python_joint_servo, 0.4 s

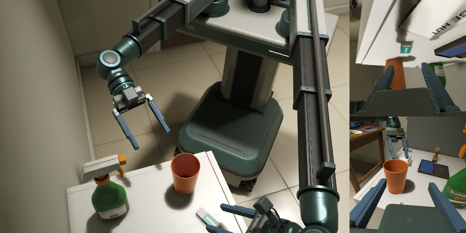R joints 7 90 90 69 -68 -82, 739 -42 124, 47 82 -33, 87 -50 0, 80. L joints 15 197 238 51 -109 76, 830 190 59, -12 -79 -59, 99 -15 -1, 52. Torso joints 513. Camera 1137 239 772, -57 -30 -76, -46 89 -1
right.servo_j([0.116, 0.090, 0.090, 1.213, -1.189, -1.433])
right.gripper.move(0.080)
left.servo_j([0.253, 0.197, 0.238, 0.893, -1.895, 1.325])
left.gripper.move(0.052)
torso.move(0.513)

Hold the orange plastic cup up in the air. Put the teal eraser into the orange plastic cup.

right.servo_j([0.058, 0.086, 0.086, 1.204, -1.135, -1.410])
left.servo_j([0.250, 0.196, 0.236, 0.868, -1.883, 1.314])
left.gripper.move(0.048)
torso.move(0.511)
